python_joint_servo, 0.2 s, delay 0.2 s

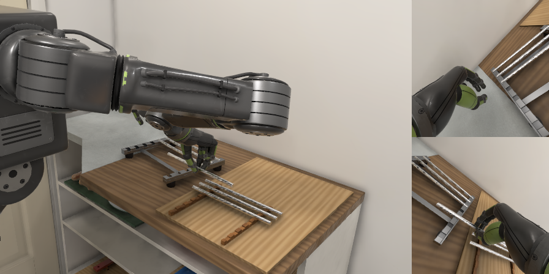R joints 79 40 -107 121 24 -78 101, 466 -129 72, 13 -1 -99, 99 -8 13, 4, tips 14 37 124, 24 56 125, 6 57 125, -10 43 56, -22 42 51. L joints 82 50 -101 96 48 -40 52, 578 206 90, 10 -3 -99, -96 27 -11, 13, tips 15 -33 124, 23 -61 125, 6 -61 125, -10 -40 66, -22 -39 59. Torso joints 458. Base. Camera -238 -731 524, 72 59 -37, 65 -76 4
right.servo_j([1.371, 0.706, -1.866, 2.106, 0.414, -1.365, 1.755])
right.gripper.move(0.004)
right.move_thumb(0.014, 0.037, 0.124)
right.move_index(0.024, 0.056, 0.125)
right.move_middle(0.006, 0.057, 0.125)
right.move_ring(-0.010, 0.043, 0.056)
right.move_little(-0.022, 0.042, 0.051)
left.servo_j([1.431, 0.870, -1.771, 1.679, 0.843, -0.696, 0.909])
left.gripper.move(0.013)
left.move_thumb(0.015, -0.033, 0.124)
left.move_index(0.023, -0.061, 0.125)
left.move_middle(0.006, -0.061, 0.125)
left.move_ring(-0.010, -0.040, 0.066)
left.move_little(-0.022, -0.039, 0.059)
torso.move(0.458)
base.move(0.000, 0.000, 0.000)

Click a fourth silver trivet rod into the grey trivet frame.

right.servo_j([1.367, 0.390, -1.795, 1.829, 0.545, -1.434, 1.772])
right.gripper.move(0.000)
right.move_thumb(0.016, 0.056, 0.117)
right.move_index(0.022, 0.046, 0.121)
right.move_middle(0.005, 0.047, 0.120)
right.move_ring(-0.011, 0.043, 0.055)
right.move_little(-0.021, 0.041, 0.051)
left.servo_j([1.497, 1.001, -1.838, 1.594, 1.138, -0.543, 0.543])
left.move_ring(-0.010, -0.040, 0.065)
left.move_little(-0.021, -0.039, 0.060)
